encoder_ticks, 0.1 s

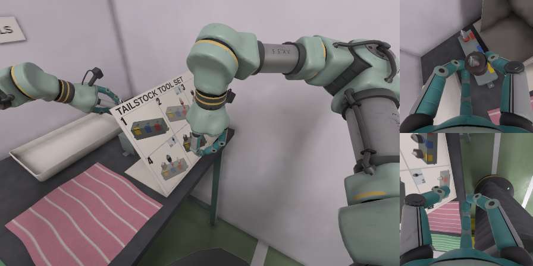R joints 114 43 -89 123 -114 115 42, 418 -179 180, 17 0 -99, -99 0 -17, 24, tips 0 -43 146, 7 4 147, -8 4 147. L joints 99 22 -94 60 -72 51 -132, 727 12 194, 41 -70 -59, -84 -54 4, 27, tips 0 47 150, 9 -4 148, -6 -5 147. Torso joints 299. Base. Camera 108 -35 488, 74 -31 -60, -39 -92 0
3344,2540,1035,3450,755,3351,2530,24,0,-43,146,7,4,147,-8,4,147,3172,2296,983,2730,1232,2633,549,27,0,47,150,9,-4,148,-6,-5,147,299,0,0,2048

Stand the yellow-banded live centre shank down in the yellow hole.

3344,2540,1036,3451,755,3351,2531,23,0,-43,147,7,4,146,-7,4,147,3169,2284,985,2715,1233,2632,547,12,0,33,148,8,5,145,-3,4,143,299,0,0,2048
